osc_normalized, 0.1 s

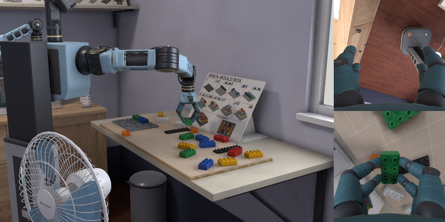R 455 -420 79, 1 -1 -100, -65 76 -1, 25, tips 19 -19 130, 19 22 130, -19 21 131, -19 -20 130. L 286 419 299, 0 0 -100, 0 -100 0, 112, tips 19 66 131, 19 -66 131, -19 -66 131, -19 66 131. Base. Camera -1062 -1314 510, 81 54 -22, 55 -83 -1

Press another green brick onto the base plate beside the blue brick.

[0.006, 0.174, 0.000, 0.005, 0.005, 0.078, 0.82, 0.000, 0.000, 0.000, 0.000, 0.000, 0.000, 0.000, 0.000, 0.000, 0.000, 0.000, 0.000, 0.000, 0.000, 0.000, 0.000, 0.000, 0.000, -1.00, 0.000, 0.000, 0.000, 0.000, 0.000, 0.000, 0.000, 0.000, 0.000, 0.000, 0.000, 0.000, 0.000, 0.000, 0.000]
